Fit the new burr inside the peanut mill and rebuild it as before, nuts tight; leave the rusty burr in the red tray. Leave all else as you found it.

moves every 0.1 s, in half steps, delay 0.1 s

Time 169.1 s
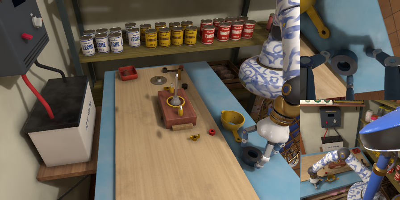C536 R587640365483599497560508421081t500451647i542524647m458524647e609529430

Rt500505500i496498500m504498500
Rt500505500
Rt500505500i496497500m504497500
Rt500505500i495497500m504497500
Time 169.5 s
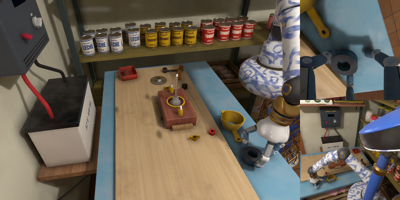C536 R587640365483599497560508421073t500456647i538522647m462522647e609529430

Rt500501500m504497500
Ri495497500m501500500
Rt500499500i495497500
Ri495497500
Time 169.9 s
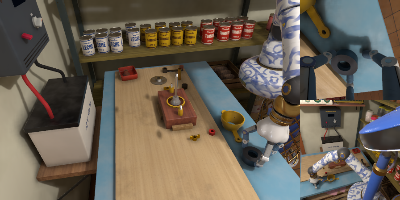C536 R587640365483599497560508421068t500456647i534520647m463522647e609529430

Ri495497500
Ri494497500
Ri494497500
Ri494497500
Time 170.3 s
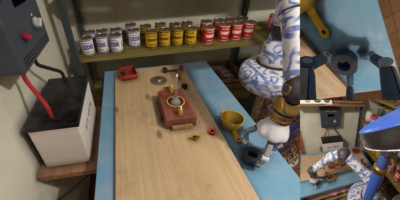C536 R587640365483599497560508421064t500456647i528516647m463522647e609529430

Ri494497500
Ri494497500
Ri494496500
Ri494496500
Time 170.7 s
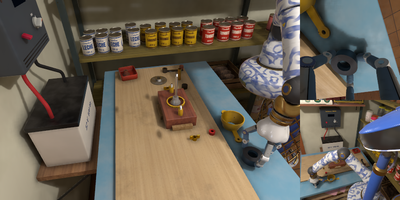C536 R587640365483599497560508421059t500456647i521512647m463522647e609529430

Rt500501500i498498499m501499500
Rt500508499i492495496m509495498
Rt500514497i485492492m516490496
Rt500517496i481489489m521488494
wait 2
R501492502m518487494
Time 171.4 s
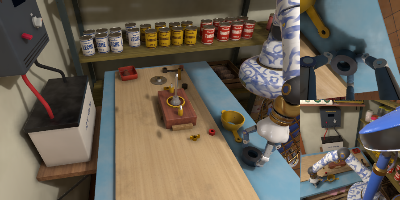C536 R587640365483599497560508421054t500458647i518511646m465521647e609529430

R501482502
R498464501
R497448503
R492428509
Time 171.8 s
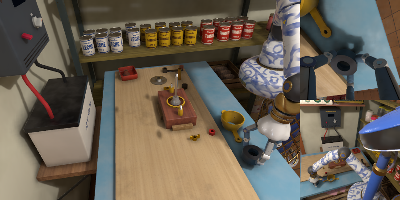C536 R587637365483599497560508421054t500458647i518511646m465521647e610527431

R486416518500500503500
R473410529
R465408539498500504500
R453412549500500506500
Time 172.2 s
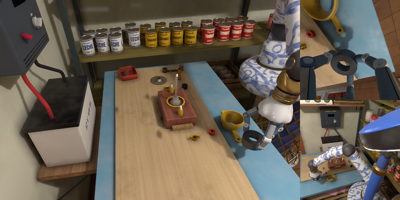C536 R584621369482598497560508421054t500458647i518511646m465521647e611519439

R448420556
R444430560500500503500
R439436564501500504500
R436442570501500504500
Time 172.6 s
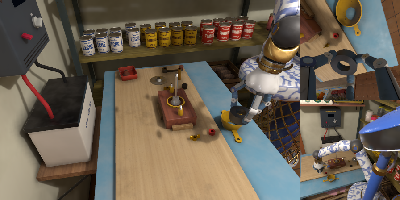C536 R571602382479598496560510421054t500458647i518511646m465521647e614508454

R434446571501500504500
R431452573500500506500
R433456572i483490491m518486494
R430462575500500503500
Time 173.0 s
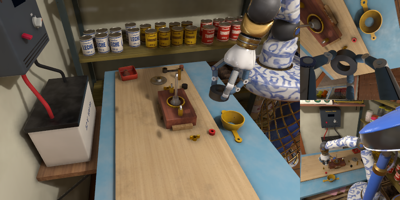C536 R557592397476597496560511421054t500458647i518511646m465521647e615504464

R428466576500500506500
R430472578
R430480578501500504500
R431490573501500504500
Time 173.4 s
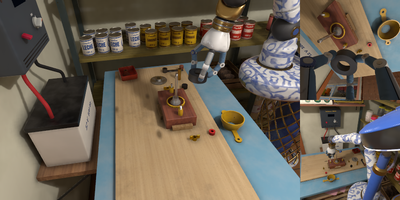C536 R542586413474596495560512421054t500458647i518511646m464521647e614503471

R439500567500502506500
R459514547
R476528527
R491548511
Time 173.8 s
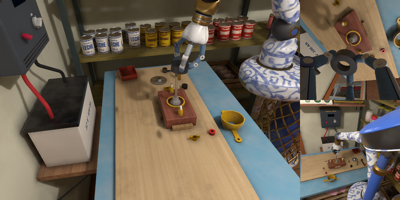C536 R531587425472596495559514421054t500458647i518511646m464521647e610505474

R500562503
R502574499i484489492
R502576499
R503578500
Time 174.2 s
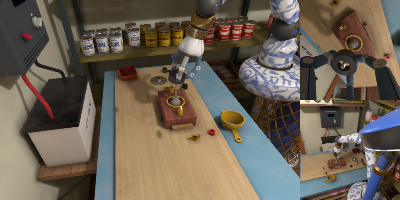C536 R530599426471596495559514420054t500458647i518511646m464521647e607507473

R503572500
R501558502
R503546500
R503530500
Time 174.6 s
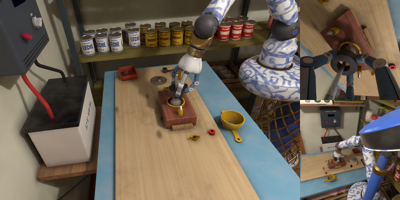C536 R530616426472596495559514420054t500458647i518511647m464521647e600512470

R501516502
R500506500
hold
hold
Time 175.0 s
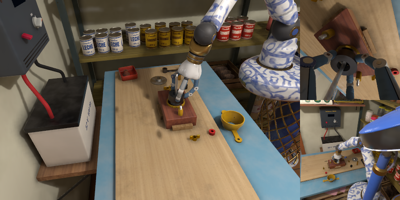C536 R530620426471596495559514420054t500458647i518511647m464521647e599513469

hold
R503498500500500503500
R503500500
R503502500500500503500
R500506500500500503500
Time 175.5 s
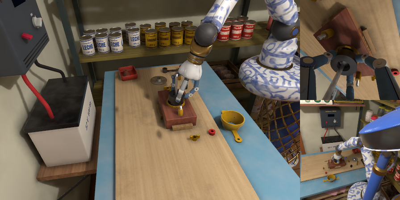C536 R530621426470595495559514420054t500458647i518511647m464521647e600513469

R500510500
R501510502
R501508502
R500508500
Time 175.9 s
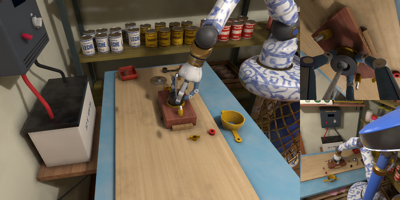C536 R530623426470595495559515420054t500458647i518511647m464521647e599513468

hold
hold
Ri486491493
hold
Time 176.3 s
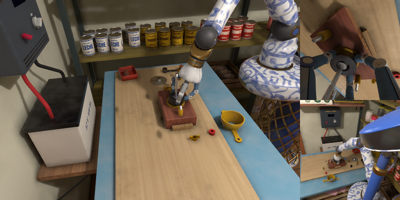C536 R530624426470595495559515420054t500457647i517510646m464520647e599513468

R500506500t500513497i489493494m515489495
R500504500t500505499i496497498m506496499
R498502501t500499500i500500501m500501500
R498500501i501501501m500501500
Rt500499500i502501501m499501500
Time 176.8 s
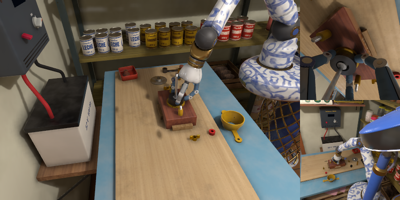C536 R530624426470595495559515420056t500455647i517510645m462520647e599514468

R500500500t500499500i503502501m498500500
R500498500t500496500i508504501m496502500
Rt500493500i517509501m494504500
R500496500t500494500i525514500m496503500
R500492500t500499500i525514500m499501500
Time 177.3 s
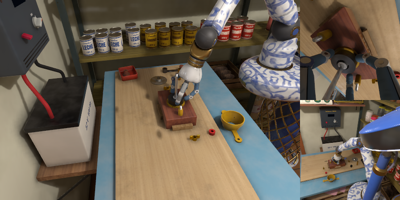C536 R530623426469595495559515420070t500449647i526515646m458524647e599513468

R500488500t500503500i511507500m502499500
R500482500t500505500i502501501m503499500
R500478500t500505500
R500482500
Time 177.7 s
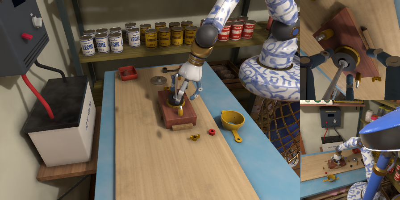C536 R530620426469595495559515420080t500452647i542524647m459523647e600512469

Ri499499500
R498498501
hold
hold
hold
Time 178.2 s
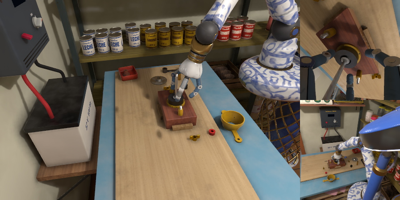C536 R530619426469595495559515420077t500454647i540523647m459523647e601512469

R500488500
R500472500
R500446500
R500422500
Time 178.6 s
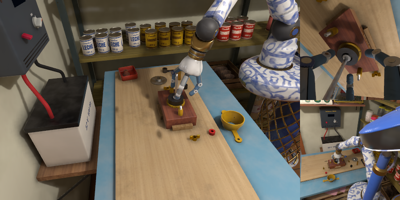C536 R530613426469595495559515420077t500454647i540523647m459523647e603510471

R500402500
R500396500t500503500i497499500m503499500
R500412503t500509500i493496500m507496500
R499436508500502497500t500512500i489494500m510494500
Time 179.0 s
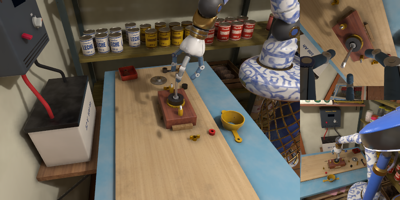C536 R530595426469595495559515420075t500455647i539523647m461523647e609506474

R502458533500506494500t500512500i489494500m511494500
R505474560499510493500t500513500i489494500m511493500
R507492587498514489500t500512500i489494500m511493500
R507506605499516487500t500503499i496498499m504497499
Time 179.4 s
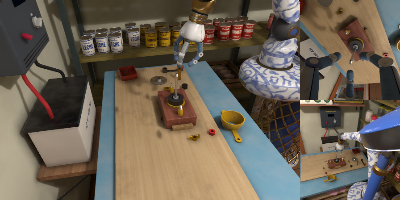C536 R531587438474596496554512417042t500473647i525515647m474515647e614502479

R508520612501518486500t500508497i489494496m510494496
R508526610499518487500t500502500i497498500m504498500
R510534608498518486500t500506499i493496498m507496498
R510542608500518484500t500508497i490494496m510494496
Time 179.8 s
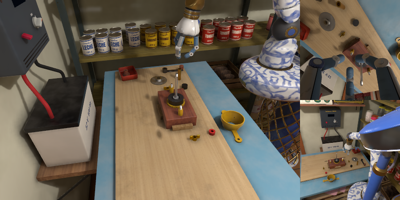C536 R533592461483599498544506410028t500478646i519511646m481511646e616501485

R509550604501518486500t500501500i499499500m501500500
R508558600499518487500t500497502i504502502m496502502
R507564590499518487500t500494503
R506574580499518487500
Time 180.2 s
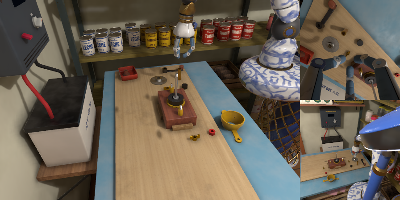C536 R535602480492600499533502406025t500479646i517510645m483510645e613503490

R505574557501514489500
R505566536501510492500
R503548519500508494500
R501530507500506497500
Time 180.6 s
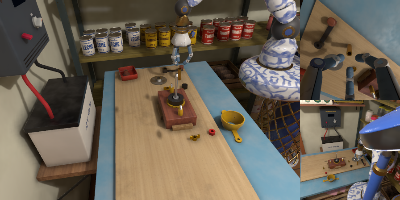C536 R536618491500600499523499403030t500477647i520511646m480511646e603509496

R500514500
hold
hold
hold
R500512500
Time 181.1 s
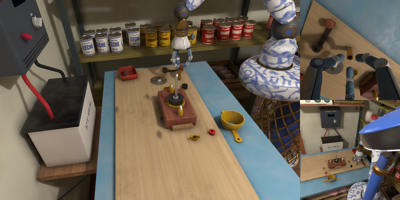C536 R536620491500600499522499403030t500477647i520511646m480511646e602510496

R500526500
R498542501503500500500
R500554500
R500552500
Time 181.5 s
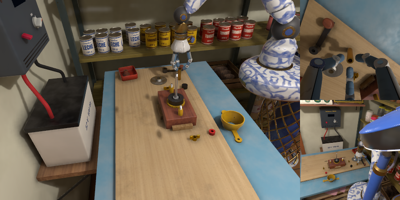C536 R536626491500600500522500402030t500477647i520511646m480511646e598513496

R500544500t500503500i498499500m502499500
R500530500t500506500i496498500m504498500
R502518499
R503508500t500506500i496498500m504498500
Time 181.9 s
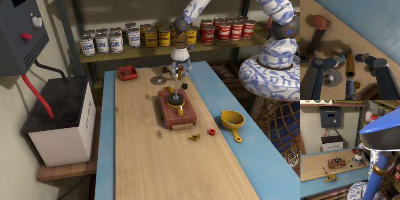C536 R536634491500600500522500402026t500479647i518511646m481510646e595516497

Rt500506500i496498500m504498500
Rt500505500i496498500m504498500
Rt500501500i496498500m504498500
Rt500502499i500499500m501500500
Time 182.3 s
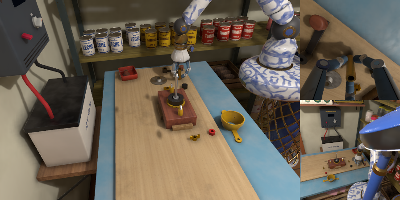C536 R536635491500600500522500402015t500486647i514508647m486508647e594516497

Rt500506497i495497497m505497497
Rt500511495i490494494m510494494
Rt500512494i486492492m514492492
hold
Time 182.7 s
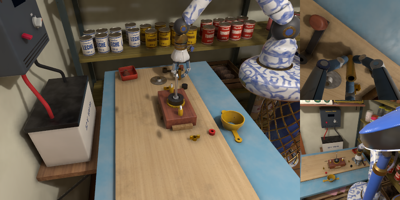C536 R536636491500600500522500402013t500487646i513508646m487508646e594516497

R500492500i488493493
R500480500
R499464498500498500500m513492492
R499446496500494500500
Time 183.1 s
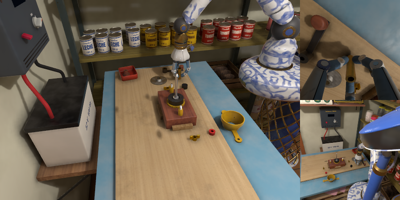C536 R536633491500600500522500403012t500488646i512507646m487508646e596515496

R497428487500492500500
R496412474499488498500
R491408457499486498500
R490406443500484500500
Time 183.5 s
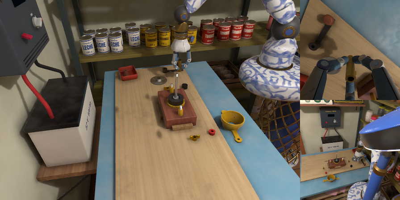C536 R536617487500600500529500404012t500488646i512507646m487508646e603509494

R488414428500484500500
R485422420500484500500
R483430411499484498500
R485440407499486498500
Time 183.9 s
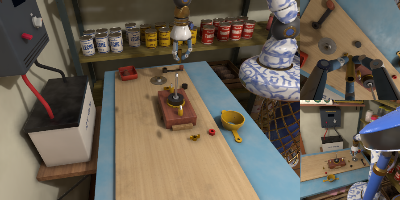C536 R533601474500600500539500408012t500488646i512507646m487508646e606507490

R484448403500486500500
R483454398500484500500
R481460394500484500500
R481468397497486500500
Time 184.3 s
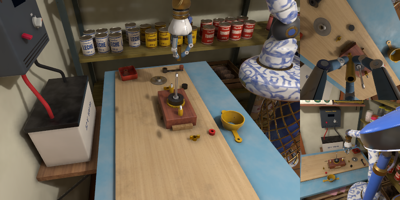C536 R530589453500600500549500413012t500488646i512507646m487508646e603509483

R483478405498486501500t500510495i488495493m513491492
R486488417500488500500
R489498430500490500500
R491506447498492501500
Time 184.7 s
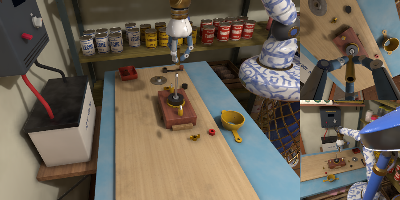C536 R526584431501600500559500419012t500488646i511508645m486507646e594517471

R496510469
R498510486500498500500i490493494m514493492
R499508496500498500500
hold
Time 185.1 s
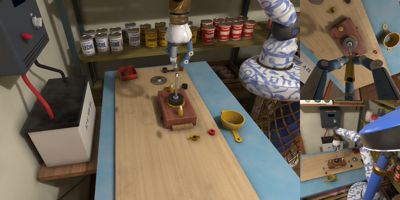C536 R525586425501600500561500421012t500488646i511508645m486507646e593519469

hold
hold
R498498501498500501500
R500500503495500504500
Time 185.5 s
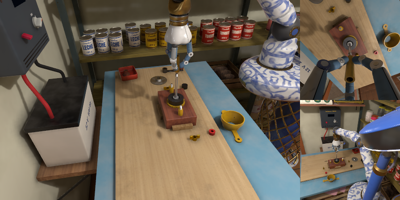C536 R525586425500600500562500421012t500488646i511507645m486507646e593519469

R502504506495500507500
R502508506
R503510503498500501500
R500512500
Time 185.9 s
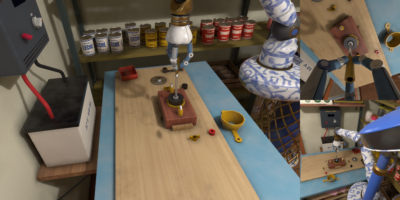C536 R525587426497600497561500421012t500488646i511507645m486507646e594516471

R500510500
R500510500t499510495i490494495m515493492
R500510500
R501510502
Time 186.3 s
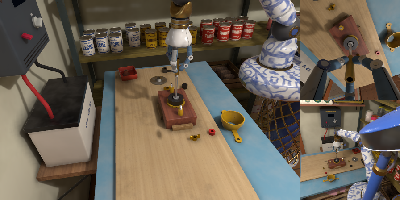C536 R525590426497600497562499421012t500488646i512507645m486507646e594517471

R501510502
R500510500
R500508500
hold
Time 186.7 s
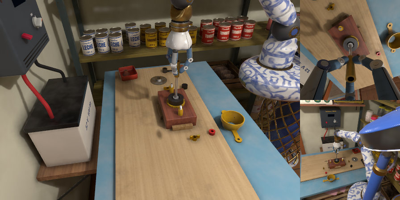C536 R525592426497600497561499421012t500488646i512508646m487508646e594517471

hold
R500506500
R500516500
R500532500
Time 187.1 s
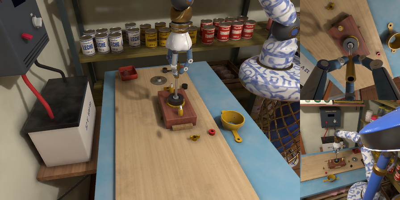C536 R525593426497600497561499421012t500488646i512508646m487508646e594517471

R500548500
R500558500
R501560502
R501554502
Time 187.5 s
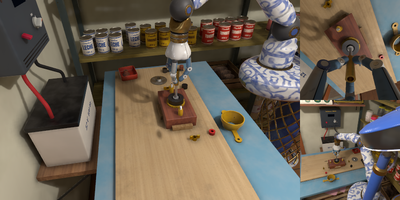C536 R525603426497600497561499421012t500488646i512508646m487508646e592519471

R501548502
R500538500
R502530499
R500518500
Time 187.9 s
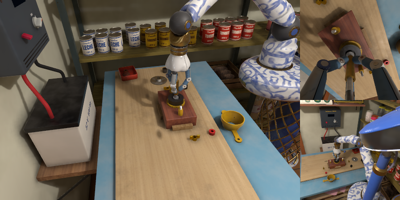C536 R525614426497600497561499421012t500488646i512507646m487508646e589523470

R500510500
Rt499510495m515491491
hold
hold
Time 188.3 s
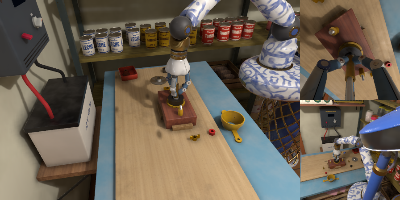C536 R525616426497600497561499421012t500488646i512507646m487508646e588523470

Rt499507497i492496496m511494494
R501498502t500502499i497499499m504498498
Rt500499500i501500500m499500500
Rt500499500i501501500m499501500
Rt500498500i502501500m499501500
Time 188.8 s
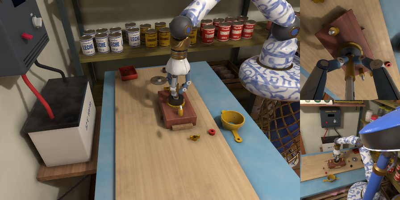C536 R525616426497600497561499421016t500486647i514508646m484509647e588523470

Rt500498500i502501500m499501500
Rt500493500i505503500m495503500
Rt500492500i505503500m495503500
hold
Ri503501501m499501500
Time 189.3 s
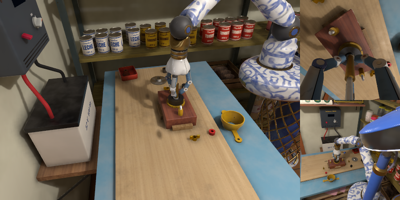C536 R525616426497600497561499421027t500479647i518511646m481511646e588523470

R500498500t500497500i503501501m499501500
R500488500t500494500i506503500m495503500
R500474500t500494500
R500450500
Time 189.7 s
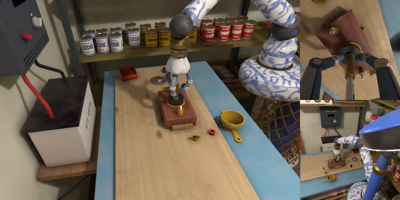C536 R525613426497600497561499421038t500473647i523513646m477513647e589522471

R500428500
R500410500
R500406500t500497500i503502500m498501500
R502420499t500492500i508504500m493504500
